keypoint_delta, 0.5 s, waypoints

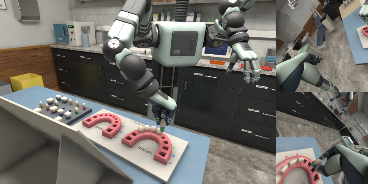R 86 284 429, 0 100 1, 100 0 -6, 7, tips 13 25 104, 13 51 105, 5 38 52, -9 36 47. L 355 165 541, 0 100 0, -20 0 98, 81, tips 13 10 103, 18 -89 104, 3 -89 105, -11 -90 102. Base. Camera 395, 1 39 92, 100 -2 0

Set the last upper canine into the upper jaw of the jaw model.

R513531493507500497494500500t502514496i502486495m500500500r500500500 L500500500 B500500500
